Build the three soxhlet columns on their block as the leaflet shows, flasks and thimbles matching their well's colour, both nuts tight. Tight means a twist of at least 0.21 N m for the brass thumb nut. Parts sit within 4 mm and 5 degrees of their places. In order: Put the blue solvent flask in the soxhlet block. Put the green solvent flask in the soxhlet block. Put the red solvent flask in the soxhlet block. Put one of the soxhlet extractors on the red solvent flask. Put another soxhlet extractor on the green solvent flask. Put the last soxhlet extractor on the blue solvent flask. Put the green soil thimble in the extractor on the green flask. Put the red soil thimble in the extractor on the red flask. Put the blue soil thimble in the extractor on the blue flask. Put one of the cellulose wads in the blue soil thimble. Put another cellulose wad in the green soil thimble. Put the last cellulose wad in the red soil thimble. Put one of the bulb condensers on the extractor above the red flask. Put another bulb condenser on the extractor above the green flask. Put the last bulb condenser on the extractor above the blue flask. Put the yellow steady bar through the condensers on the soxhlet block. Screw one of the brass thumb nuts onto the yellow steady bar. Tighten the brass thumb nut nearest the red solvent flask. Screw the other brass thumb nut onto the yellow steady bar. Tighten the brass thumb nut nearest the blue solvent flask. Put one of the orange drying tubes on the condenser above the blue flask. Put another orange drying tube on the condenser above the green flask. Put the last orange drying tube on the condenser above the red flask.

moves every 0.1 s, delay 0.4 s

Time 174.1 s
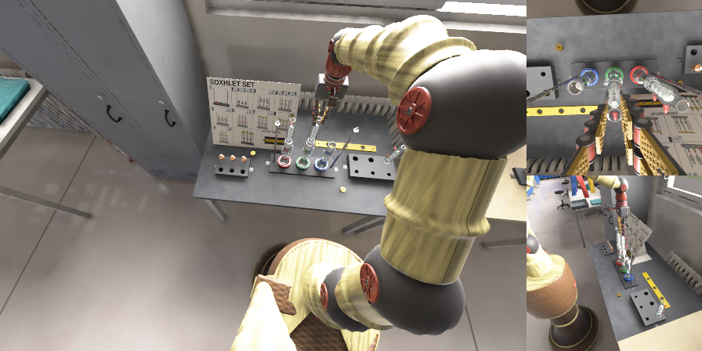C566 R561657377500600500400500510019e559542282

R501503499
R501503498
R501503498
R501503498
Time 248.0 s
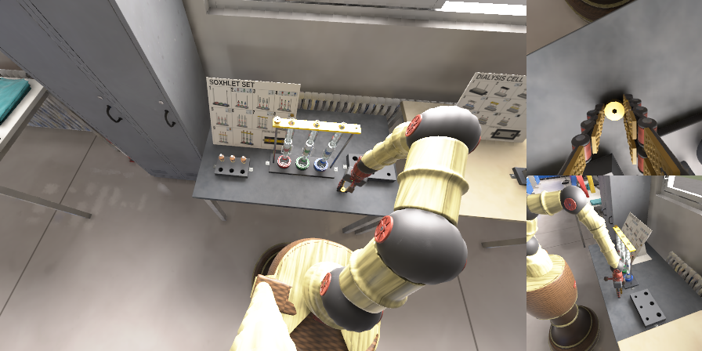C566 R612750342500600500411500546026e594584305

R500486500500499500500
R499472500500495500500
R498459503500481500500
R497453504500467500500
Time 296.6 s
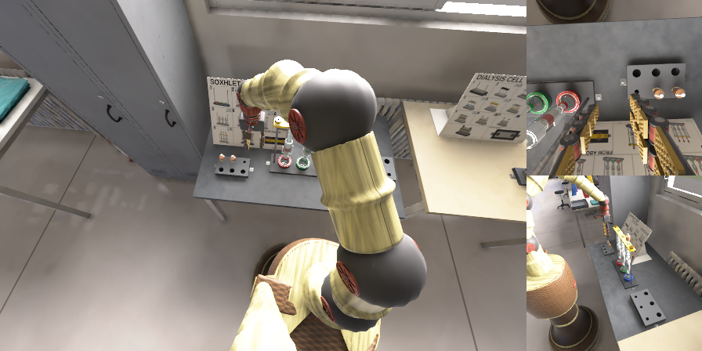C566 R496691370501600499400501510045e530557294

R468532514
R475532512
R484527508
R493521504
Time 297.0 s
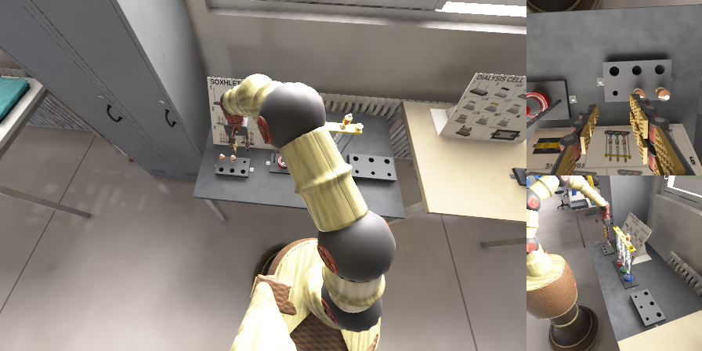C566 R480705376501600499400501510045e519570304

R499511501
hold
R501498499
hold
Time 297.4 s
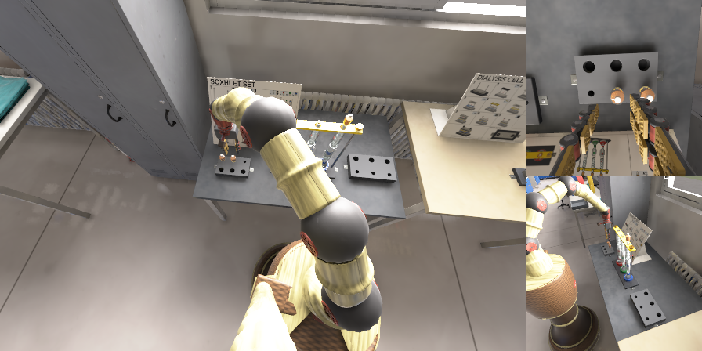C566 R469719381501600499400501510045e512584310

R501501499500500500497
R501510500
R501520500
R501526499
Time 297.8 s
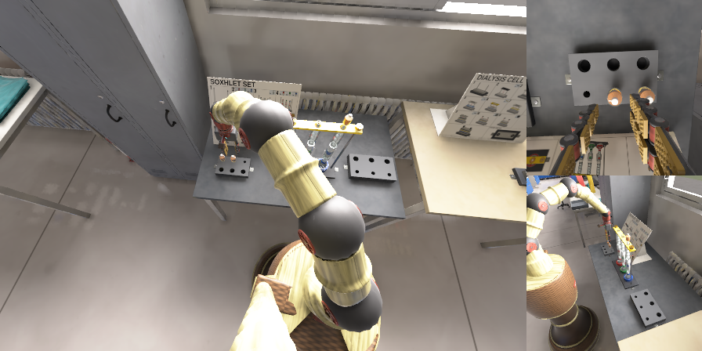C566 R468723381500600500400500510045e511586311

R501527499
R500522499
R501516498
R501507499
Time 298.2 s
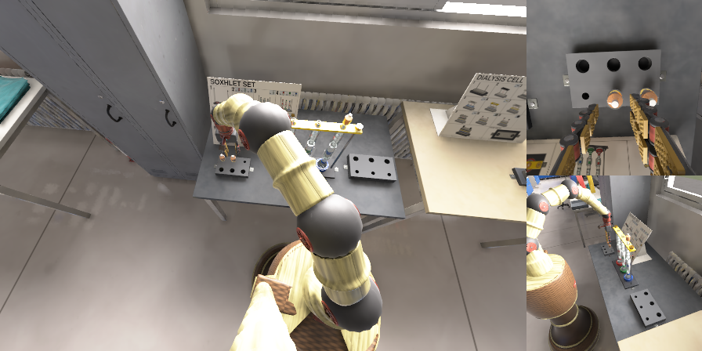C566 R468728382501600499400501510044e510590313

hold
R500497499
R500498498501500500483
hold
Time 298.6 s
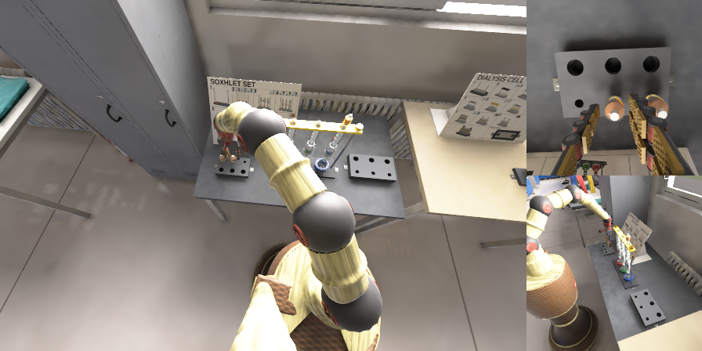C566 R468738381501600499400501510042e509597315

R501498499
hold
hold
hold
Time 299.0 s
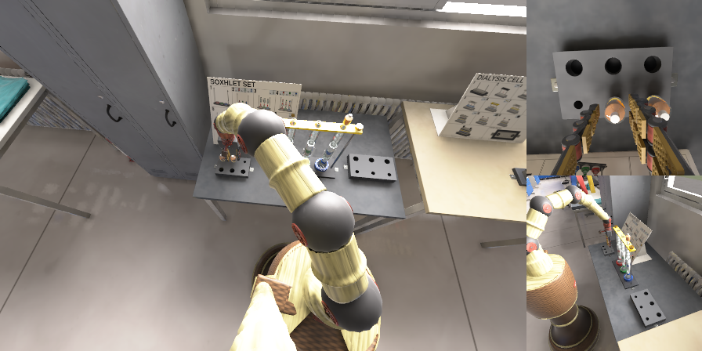C566 R468739381500600500400500510042e508597315

hold
hold
hold
R501498499500500501496
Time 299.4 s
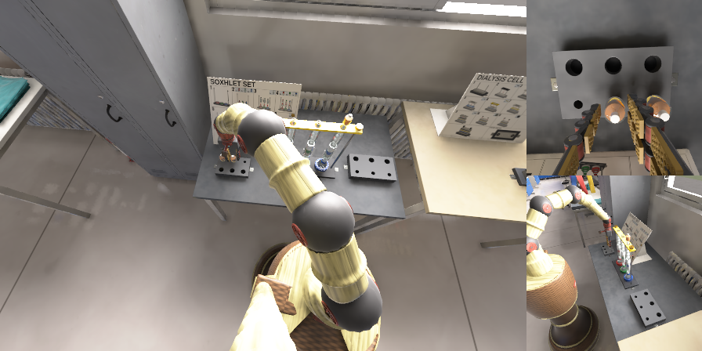C566 R468739381500600500400500510035e509597315

hold
R501498498500500500500
hold
hold
hold
